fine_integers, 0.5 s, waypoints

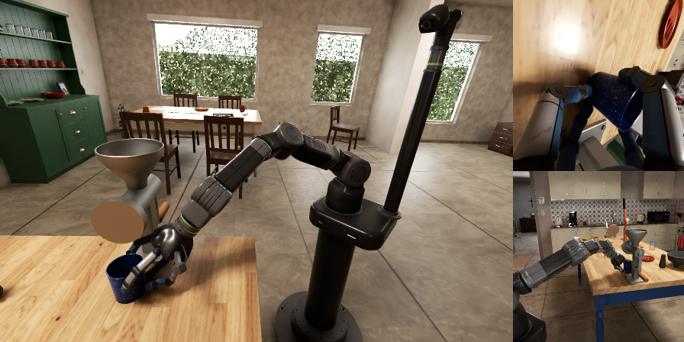R 792 -160 36, 60 -29 -74, 17 -86 47, 63, tips 0 -24 146, 54 -4 149, -5 55 149, -24 0 146. Camera 946 309 498, -70 -60 -39, -67 74 5
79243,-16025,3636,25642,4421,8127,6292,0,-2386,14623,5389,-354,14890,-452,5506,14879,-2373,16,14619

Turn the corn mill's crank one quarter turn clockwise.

79208,-16052,3413,25692,4420,8084,8414,0,-2381,14625,7677,-121,14681,-126,7641,14640,-2387,16,14618
